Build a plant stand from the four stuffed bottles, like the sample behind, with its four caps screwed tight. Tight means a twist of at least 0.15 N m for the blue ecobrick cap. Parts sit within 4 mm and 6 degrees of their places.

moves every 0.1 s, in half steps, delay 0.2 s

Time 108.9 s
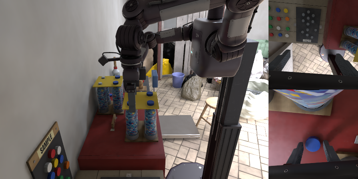C526 R490672508500600500401500486048e525553553 L497574383500600500503500600110e573490379

R503502500
hold
R503498503500498500474
hold
hold
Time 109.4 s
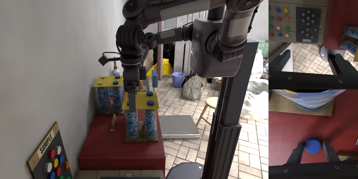C526 R490672508500600500401500486048e525553553 L497574383500600501503499600110e573490379

hold
hold
hold
hold
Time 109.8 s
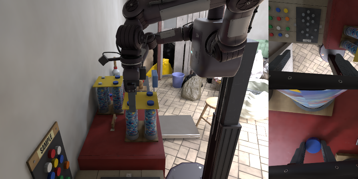C526 R490672508500600500401500485036e525553553 L497574383500600500503500600110e573490379

hold
R501484501
R503468503
R516452506
R527438512
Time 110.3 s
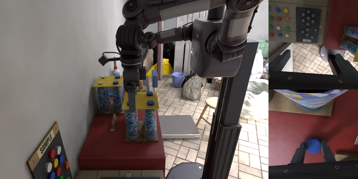C526 R491668508500600500401500485036e525551554 L497574383500600501503499600110e573490379

R535422530
R540410548e518436569
R534404564e527430577
R523402573e536434576
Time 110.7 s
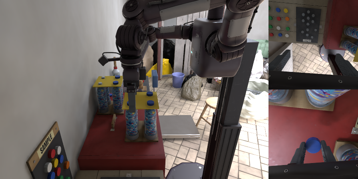C526 R497653513499600500401499485036e527540567 L497574383500600501503499600110e573491379

R510402577e541438568
R503404579e548444566
R500408576e549452556
R496414572e546458545
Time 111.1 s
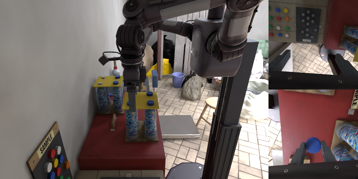C526 R499631530500600500401500485036e537526583 L497574383500600501503499600110e573490379

R496428564e541468538
R499440554e534478528
R502454540e525482517
R501464528
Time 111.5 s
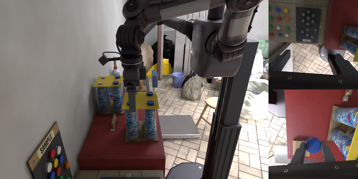C526 R498615543500600500401500485036e547518593 L497574383500600500503500600110e573490379

R502480515
R503494506500502500500
hold
hold
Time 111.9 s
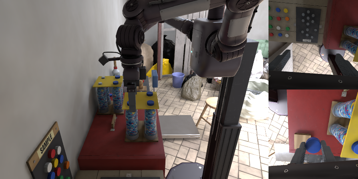C526 R499610547500600500401500486036e550516595 L497574383500600500503500600110e573491379

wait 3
R501500501
hold
hold
R503498500
hold
B500499503
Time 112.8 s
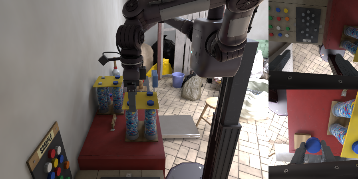C526 R498611547500600500401500486036e550516595 L497574383500600500503500600110e573491379

B499496513
B498491528
B497487542
B496483553
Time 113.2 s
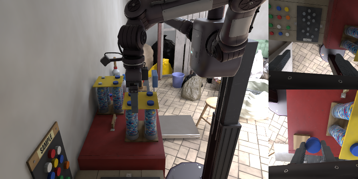C526 R495610542500600500402500480036e546516594 L504574378500600501497499600110e578491379

B495481561
B495479568
B496478571
B496477571
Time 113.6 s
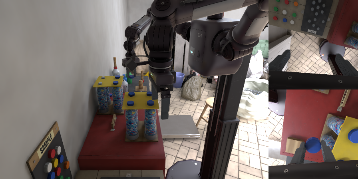C526 R490610530500600500407500464036e529516588 L525574369500600500481500598110e600491383

B496479569
B496481563
B496483554
B497486543
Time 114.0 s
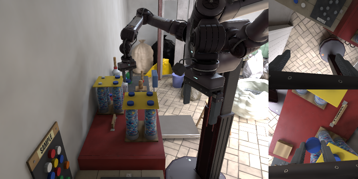C526 R485611512500600500416500445036e512516577 L553574363500600500461500592110e623491391

B498491530
B499496516
hold
hold
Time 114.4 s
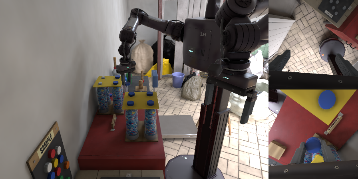C526 R484610504500600500422500437036e504516571 L567574362500600500452500588110e634491397

hold
hold
hold
hold
